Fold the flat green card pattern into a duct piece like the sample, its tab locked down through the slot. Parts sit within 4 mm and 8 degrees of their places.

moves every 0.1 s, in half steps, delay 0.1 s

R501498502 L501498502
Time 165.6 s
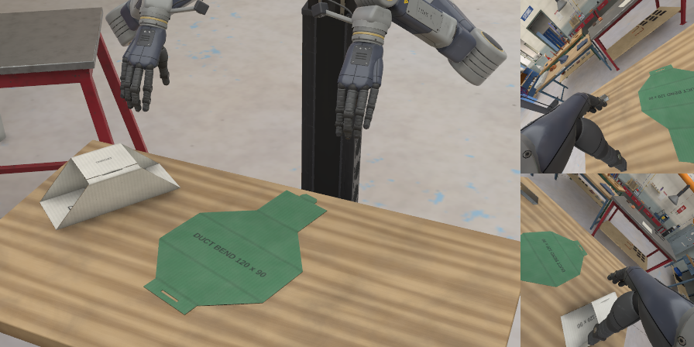C534 R441702626500600500468500405096t515488623i521606624m504606625r487607622l472604602e417696706 L540690578501600499532500595096t515512623i521394624m504394625r487393622l472396602e610684624

B502503501
B508512503
B516523505
B524534507
R512500492 B529543509
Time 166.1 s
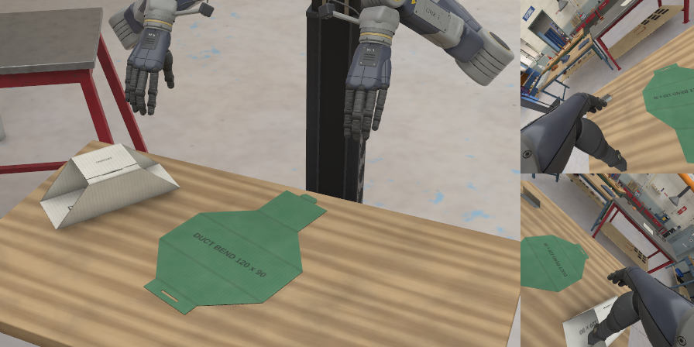C534 R446702619501600500469500405096t515488623i521606624m504606625r487607622l472604602e421696700 L546690572501600499531501595096t515512623i521394624m504394625r487393622l472396602e614683620

B533548511
B534550511
B533548511
B530544510
B525537509
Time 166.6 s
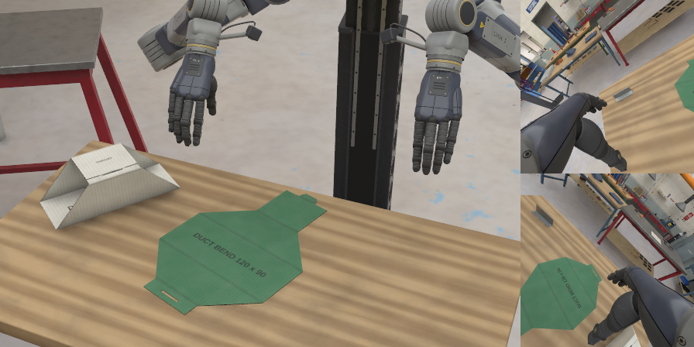C534 R471702589500600500473500404096t515488623i521606624m504606625r487607622l472604602e441696671 L573691546500600500527500596096t515512623i521394624m504394625r487393622l472396602e638683598

B519528506
B512518504
hold
hold
R491504503 L492498513t500499500i500501500m500501500r500501500 B500500500
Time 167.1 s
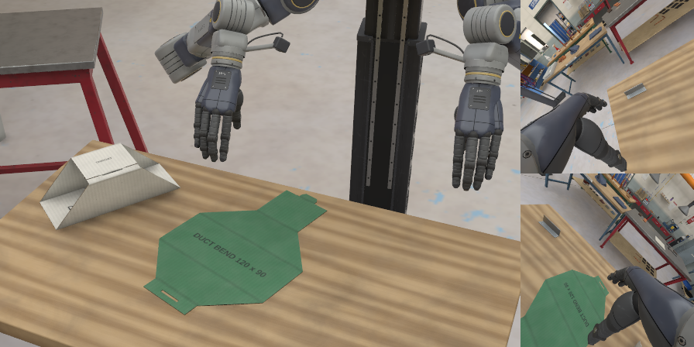C534 R482702578500600500475500403096t515488623i521606624m504606625r487607622l472604602e452697657 L584691536500600500526500597096t515512623i521394624m504394625r487393622l472396602e650683587

R472526476503504501500 L477512538498506501500t500497501i500502501l500501500
R456552443506508504500 L463530562496510501500t500489503i500506502m500505500r500502500l500502501
R448564431508508504500 L454538578494512502500t500499500i500501500m500502500r500502500
R441566436506508504500 L450534586494514502500t500501500i500501500m500502500r500503500l500501501
R439568443506508504500e509500478 L447532589494514502500t500503499l500501501e485526505
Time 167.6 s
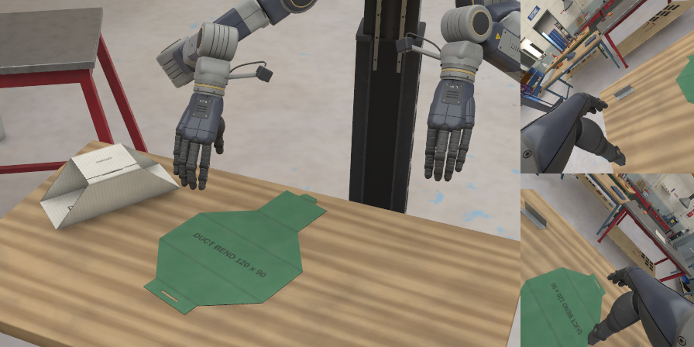C534 R471713567498600505470504405096t515488623i521606624m504606625r487607622l472604602e454698655 L575696551499600496533504594094t515507624i521400626m504397625r488396622l472397603e649689589

R442568444506508504500e510496475 L447532589494514502500t500499500i500498499m500502500r500502500e483522500
R449568446504508505500e513500470 L450534586494514502500t500494501i500497499l500501501
R455568450503506503500e515504471 L451536583495514504500t500498500m500502500r500502500l500502501
R462568458503504501500e518506474 L451536583495514504500t500495501i500497499
R466566465501504502500e517506477 L449536584497514503500t500486503i500503501m500504501r500502500l500502501
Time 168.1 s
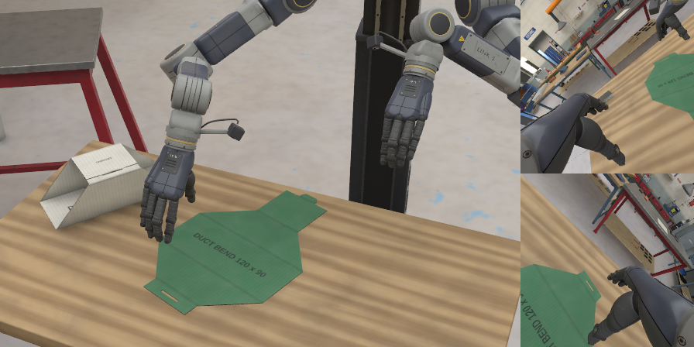C534 R456732552496599511464509407096t515488623i521606624m504606625r487607622l472604602e457698648 L561706574496599490545511589089t515505624i521402627m504399625r488399622l472400604e643696589

R476562475 L450536586496512501500t499500500i500498499m500502500
R483560481 L452538585494512502500t500503499m500502500r500502500
R486558484 L453538583495514504500i500498498r500502500
R489558487 L453540583495514504500t500497500i500501500m500503500r500503500l500502501
R492554490 L453542583495512504500t500500499i500501500m500501500l501500500e439518503
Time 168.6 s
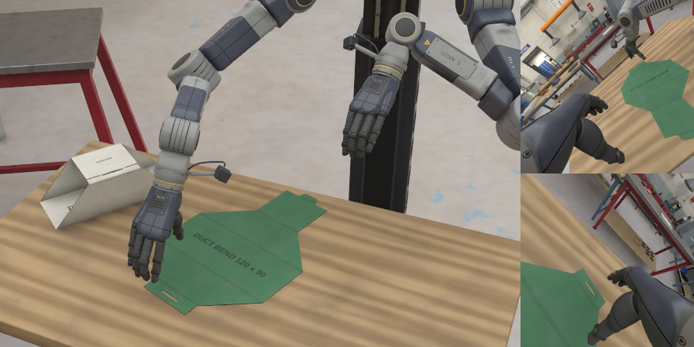C534 R450750546496599511462509408096t515488623i521606624m504606625r487607622l472604602e461701643 L547716597492599487555516582086t515503625i521402626m504402625r488402621l472401605e629702588

R496548495 L455546582495512504500t500493501i500504501m500502500r500502500l500502501e439516507
R498528501 L457548581497512503500t501482501i500511501m500505500e441520513
R501508502 L461552580497512503500t500501500i500499500m500501500r500502500l500502501e445524519
L468560571497512503500t500495500i500501500m500502500e459524521
L477566561497510503500t499510498i500497499m500499500e474524522
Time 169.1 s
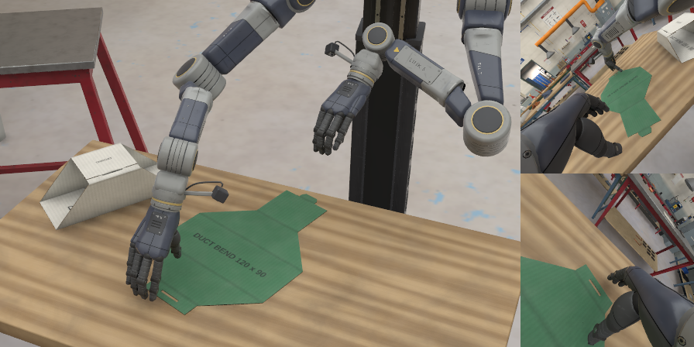C534 R449759544496599511462509408096t515488623i521606624m504606625r487607622l472604602e464704642 L534730618487598484564521574072t515493626i521407627m504406625r488405621l472404606e611707592

L491568541t500499500m500502500e496522518
L504566524t500489500i500505501m500504500e513516512
L511564513t500504499i500499499m500499500e522512507
L510562511e519512506
L509558507t500511499e517508505
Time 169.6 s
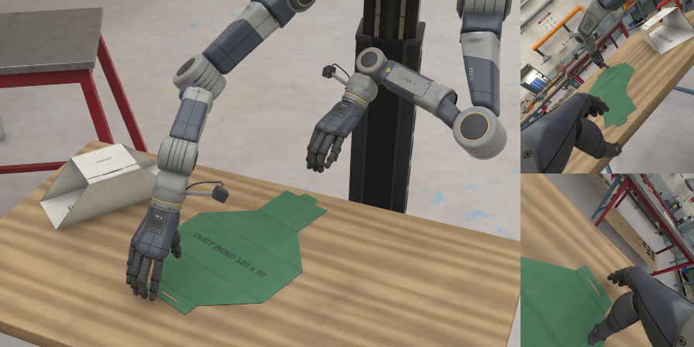C534 R449759544496599511462509408096t515488623i521606624m504606625r487607622l472604602e464704642 L533748627485597483566522572070t515493625i521408626m504408626r488405621l472404607e609713596

L506550504e513506502
L504530505
L503510503
hold
hold
hold
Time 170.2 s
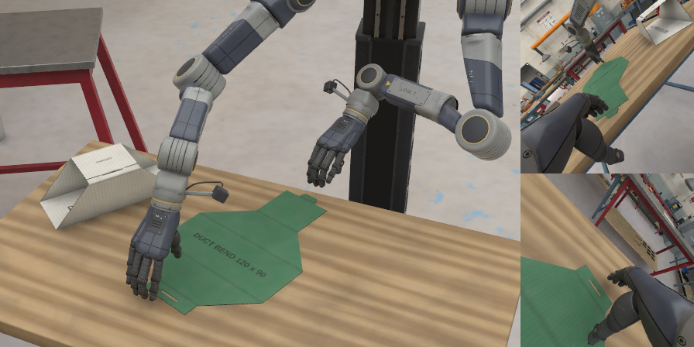C534 R449759544496599511462509408096t515488623i521606624m504606625r487607622l472604602e464704642 L534757628485598483566522572080t515501625i521406625m504406625r488405621l472404607e612715597

hold
R505496502 L503496501
hold
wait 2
R507510502501500502500
R512522504
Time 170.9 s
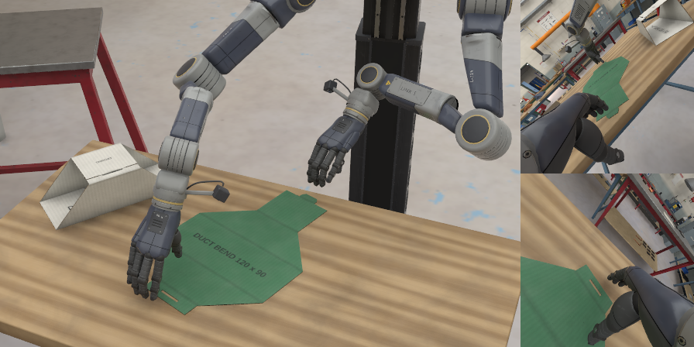C534 R449759544496599511462508408096t515488623i521606624m504606625r487607622l472604602e464704642 L534757628485598483566522572080t515501625i521406625m504406625r488405621l472404607e612715597

R513522508
R512514511
R516506515500502500500
R520502520
R522502526
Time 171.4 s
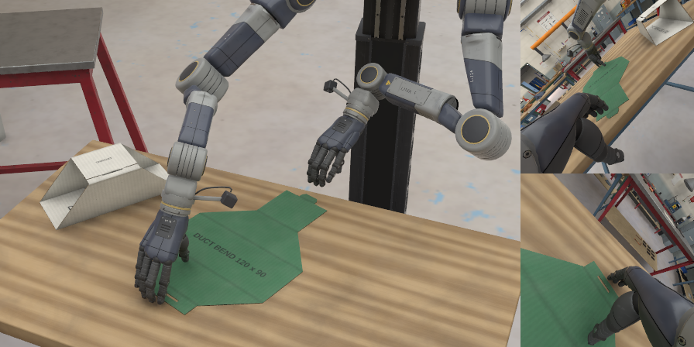C534 R453763547495599511462508408096t515488623i521606624m504608625r487607622l472604602e465707644 L534757628485598483566522572080t515501625i521406625m504406625r488405621l472404607e612715597

R526502531m501497501e495512523
R534502535e495512527
R538502540
R541502545m500496501
R540502545
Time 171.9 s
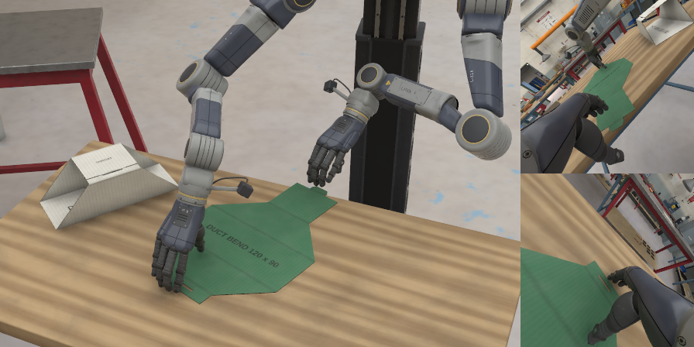C534 R461763555495599510461507408096t515488623i521606624m504608625r487607622l472604602e465711652 L534757628485598483566522572080t515501625i521406625m504406625r488405621l472404607e612715597

R526502531
R511502513m501496501
hold
hold
R499486498 L502500499
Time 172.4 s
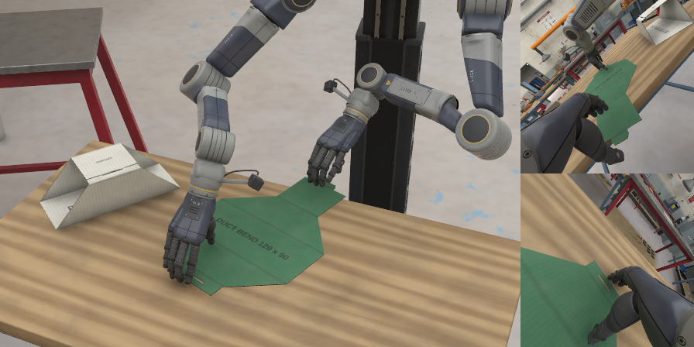C534 R465763560495599510461508408096t515488623i521606624m504607625r487607622l472604602e466715657 L534757628485598483566522572080t515501625i521406625m504406625r488405621l472404607e612714597

R496472495 L504500499499502503500
R495466498502498499500m500500499 L504502499
R500470506500494500500m500502499 L504502501
R503474531500486500500 L504500501
R504478554499476498500e485506554 L504500499
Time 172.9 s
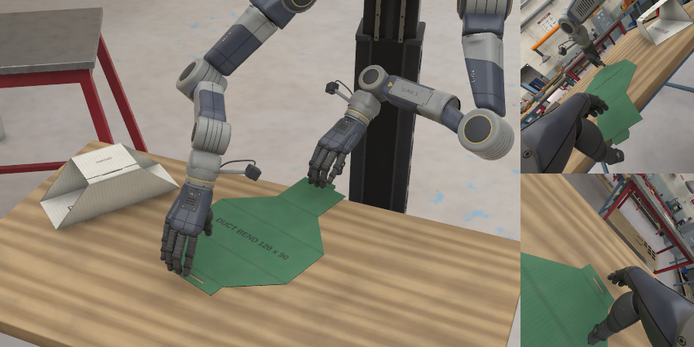C534 R464756560495599511465509407096t515488623i521606624m505605625r487607622l472604602e464713656 L534758627484597483566523571080t515501625i521406625m504406625r488405621l472404607e613714597

R505484568499470496500e487510570
R506486576499466496500e493512577
R507488578499464496500e500510577
R508488576499464496500
R508490576501466496500
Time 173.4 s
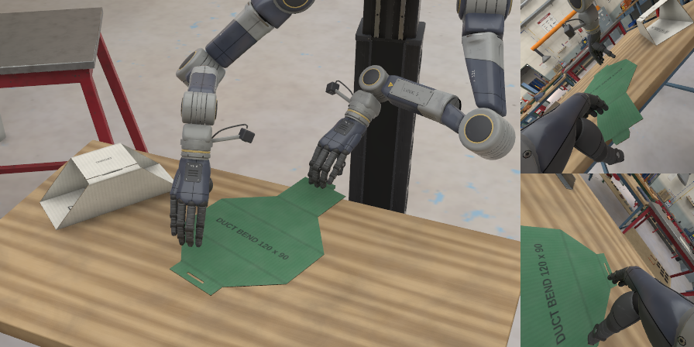C534 R465752580495600508494507400096t515488623i521606624m505606625r487607622l472604602e462716675 L534758627484597483566523571080t515501625i521406625m504406625r488405621l472404607e613714596

R509492578501466496500
R506492576501464496500
R506492576502464495500e506492559
R507494572502468495500e504490554
R505496562501472497500
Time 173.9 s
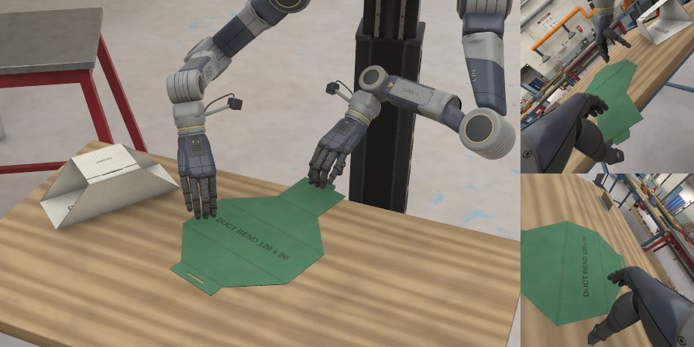C534 R467750600496600506527507404096t515488623i521606624m505606625r487607622l472604602e465717694 L534758627484597483566523571080t515501625i521406625m504406625r488405621l472404607e613714596

R503502539501482497500
R503512516501492497500
R505532502502498499500
R507544495
R505532496
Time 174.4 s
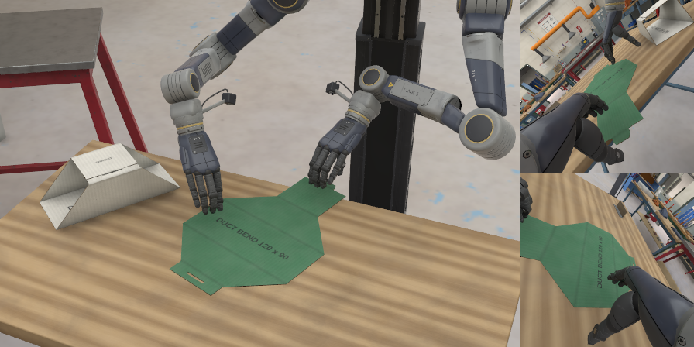C534 R468755607497600506538507408096t515488623i521606624m505606625r487607622l472604602e468717701 L534758626484597483566523571080t515501625i521406625m504406625r488405621l472404607e613714596

hold
hold
hold
hold
R500512500 L491520493503500497500
R496524501 L482540485505500496500
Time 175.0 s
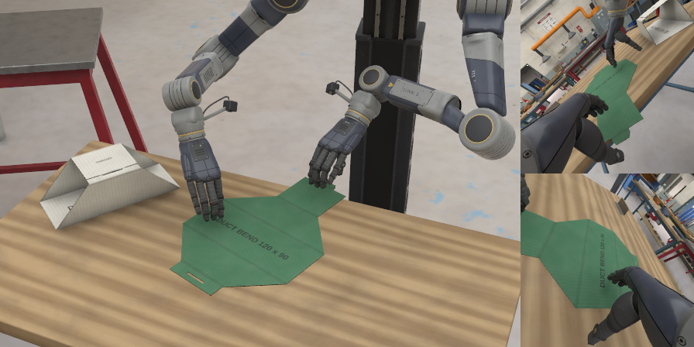C534 R468758606497600506538507408096t515488623i521606624m505606625r487607622l472604602e469719700 L534758626485597483566523571080t515501625i521406625m504406625r488405621l472404607e613714596

R497528503 L484536485
R498524505 L490520489502500499500
R501520508m499501500 L494510494
R501522510m499501501 L497506497502500499500
R501522508
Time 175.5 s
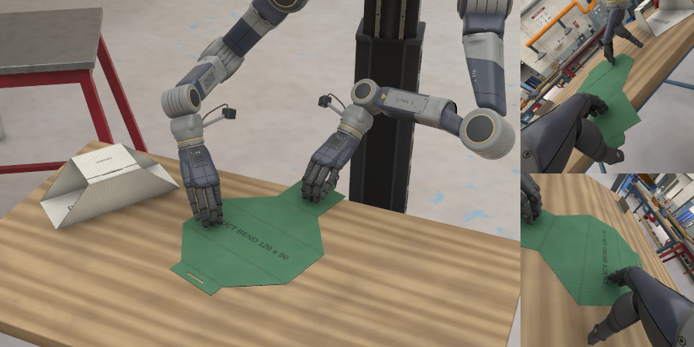C534 R467763607497600504538504407096t515488623i521606624m504608623r487607622l472604602e472721701 L530765623487598486567520572080t515501625i521406625m504406625r488405621l472404607e613714597

Rm500498503 L499504496
R499520504509498501500
hold
Rm500497503
Rm499496503 Lm500498501
